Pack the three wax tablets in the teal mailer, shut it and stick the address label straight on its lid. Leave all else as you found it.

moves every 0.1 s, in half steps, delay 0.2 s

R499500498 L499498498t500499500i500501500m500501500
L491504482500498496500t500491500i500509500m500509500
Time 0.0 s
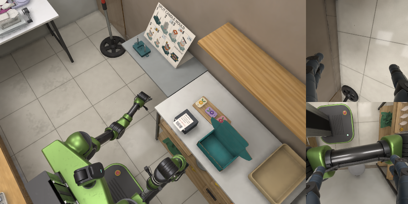C564 R502808283500600500578500563126t500425646i512574647m488574647e536834312 L482957472525588541428545447126t500575645i512426647m488426647e433895387

L476512454500498488500t500488500i500512500m500512500
L457522419499496479500t500489500i500511500m500511500
L440528389499494472500t500489500i500511500m500511500
L436528382500492469500t500489500i500511500m500511500
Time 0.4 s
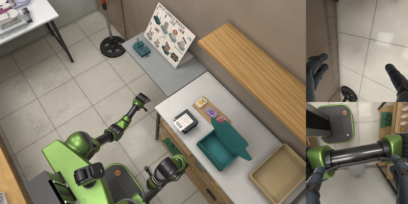C564 R502808283500600500578500563126t500425646i512574647m488574647e536834312 L480958468528587541430547446112t500565646i512436647m488436647e431898384

L442522390499494472500t500489500i500511500m500511500
L459512422500496481500t500489500i500511500m500511500
L478506457500498488500t500489500i500511500m500511500
Lt500489500i500511500m500511500
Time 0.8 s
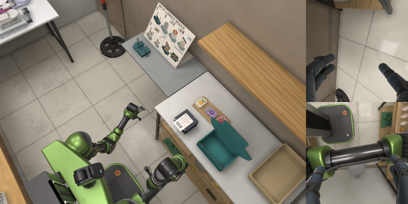C564 R502808282500600500578500563126t500425646i512574647m488574647e536834312 L470963447541581542442559444082t500550646i512451647m488451647e414914359

Lt500489500i500511500m500511500
Lt500496499i500503499m500503499
Lt500487497i500511498m500511498
Lt500496500i500503500m500503500
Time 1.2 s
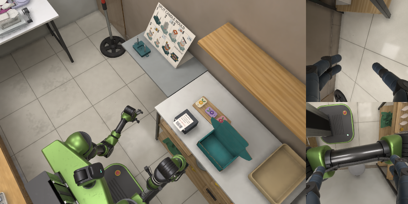C564 R502808283500600500578500563126t500425646i512574647m488574647e536834312 L469963446543580543444560443059t500538646i512462647m488462647e412915357

Lt500488498i500509499m500509499
Lt500504501i500498501m500498501
hold
hold
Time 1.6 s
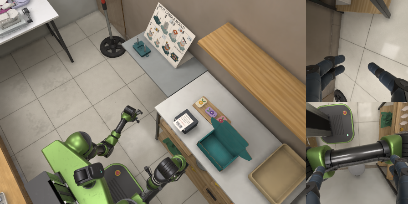C564 R502808283500600500578500563126t500425646i512574647m488574647e536834312 L469963446543580542444560443042t500529644i512469646m488469646e412915357

hold
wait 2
R499496498 L499496498
R499492498e502496499 L499490498e501492502
R499486498e502488499 L499484498e501484502
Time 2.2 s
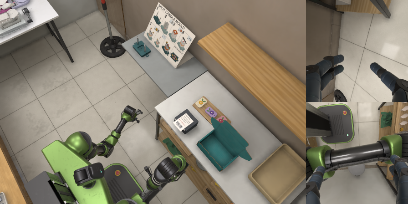C564 R502808283500600500578500563126t500425646i512574647m488574647e536834312 L469963446542580542444560443053t500536645i512466647m488466647e412915357

R498478497e502480499 L500476500e501476502
R498470497e502472499 L500468500e501468502
R498462497e502464499 L500460500e501460502
R499454498e500456500 L499452498e501452502
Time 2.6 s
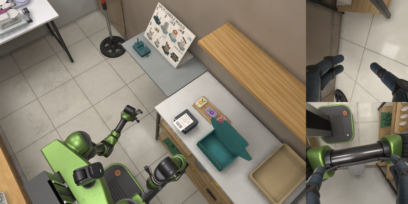C564 R502806283500600500578500563126t500425646i512574647m488574647e536832312 L469961446542580542444560443053t500536645i512466647m488466647e412913357

R499446498e500450500 L499446498e501448502
R499440498e500442500 L499440498e501446502
R499432498e502436499 L500432500e502446503
R499438498e502442499 L500436500e502446503
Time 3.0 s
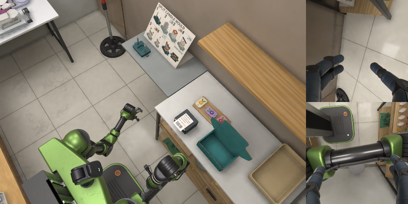C564 R502797283500600500578500563126t500425646i512574647m488574647e536824312 L469952446542580542444560443053t500536645i512466647m488466647e412906357

R499442498e502444499 L500440500e502446503
R499448498e502450499 L499446498e501446502
R499448498e502450499 L499446498e501446502
R499448498e502450499 L499446498e501446502
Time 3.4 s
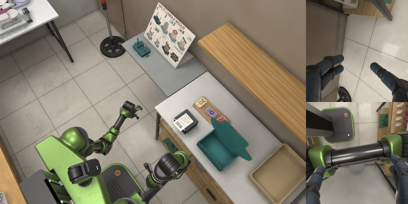C564 R502786283500600500578500563126t500425646i512574647m488574647e536811312 L469940446542580543444560443053t500536645i512466647m488466647e412894357

R498446497e502448499 L499446498e501446502
R498444497e502448499 L499444498e501446502
R498446497e502450499 L499446498e501446502
R499446498e500450500 L499446498e501446502
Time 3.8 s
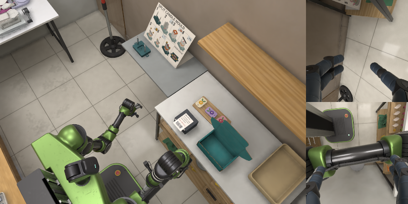C564 R502776283500600500578500563126t500425646i512574647m488574647e536802312 L469931446542580542444560443053t500536645i512466647m488466647e412885357

R499448498e500452500 L499448498e501446502
R499446498e500448500 L499444498e502446503
R499446498e502450499 L499446498e502446503
R499444498e502448499 L500442500e502446503
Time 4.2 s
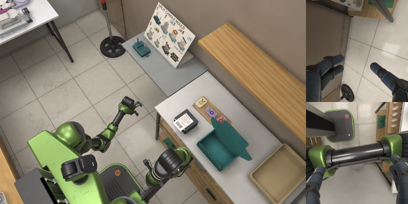C564 R502768283500600500578500563126t500425646i512574647m488574647e536795312 L469923446542580542444560443053t500536645i512466647m488466647e412878357

R499446498e502450499 L500446500e502446503
R498448497e502450499 L500446500e502446503
R498450497e502452499 L499448498e501446502
R498446497e502450499 L499444498e501446502
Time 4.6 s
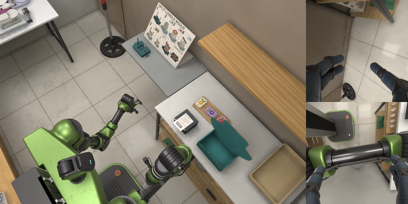C564 R502759283500600500578500563126t500425646i512574647m488574647e536785312 L469914446542580542444560443053t500536645i512466647m488466647e412869357

R501446497e502450499 L499446498e501446502
R499444498e502448499 L499444498e502446503
R499448498e500452500 L499446498e501446502
R499446498e500450500 L499444498e502446503
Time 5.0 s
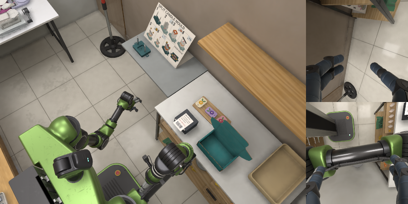C564 R502750283500600500578500563126t500425646i512574647m488574647e536776312 L469905446542580542444560443053t500536645i512466647m488466647e412859357

R498446497e500448500 L499444498e502446503
R498448497e502450499 L499446498e502446503
R498448497e502452499 L499448498e502446503
R499448498e502452499 L499448498e502446503
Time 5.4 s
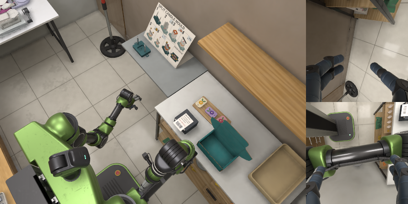C564 R502739283500600500578500563126t500425646i512574647m488574647e536765312 L469894446542580542444560443053t500536645i512466647m488466647e412848357

R499444498e502448499 L499444498e502446503
R499446498e500450500 L499444498e502446503
R498446497e500450500 L499444498e502446503
R498448497e502452499 L499446498e502446503
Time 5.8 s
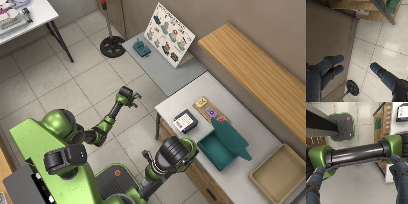C564 R502731283500600500578500563126t500425646i512574647m488574647e536758312 L469886446542580542444560443053t500536645i512466647m488466647e412841357

R498446497e502450499 L499446498e502446503
R498448497e502450499 L499446498e502446503
R499448498e502450499 L499446498e502446503
R499448498e500452500 L499448498e502446503
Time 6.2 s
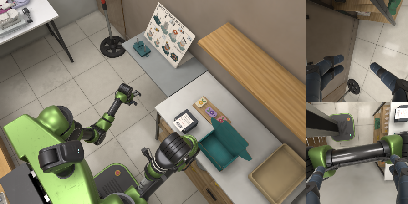C564 R502721283500600500578500563126t500425646i512574647m488574647e536746312 L469876446542580542444560443053t500536645i512466647m488466647e412830357

R499450498e500454500 L499450498e502446503
R498456497e499460498 L499456498e501446502
R498464497e501468497 L499462498e501454502
R500474496e501476497 L499472498e502466503
